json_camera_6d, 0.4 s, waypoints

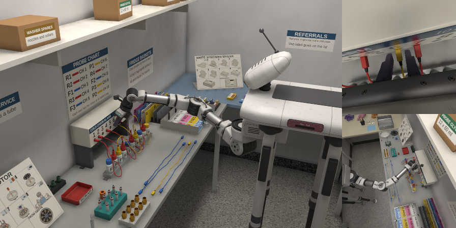R -318 54 1994, -46 70 54, 39 -39 84, 26. Base. Camera 1934, 0 -90 -43
{"arm": {"position": [-0.318, 0.054, 1.994], "rotation": [-0.797, -0.596, 0.096, 0.389, -0.385, 0.837], "gripper": 0.026}, "base": [0.000, 0.000, 0.000]}

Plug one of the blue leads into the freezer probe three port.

{"arm": {"position": [-0.270, 0.002, 1.970], "rotation": [-0.872, -0.489, 0.001, 0.260, -0.462, 0.848], "gripper": 0.026}, "base": [0.000, 0.000, 0.000]}
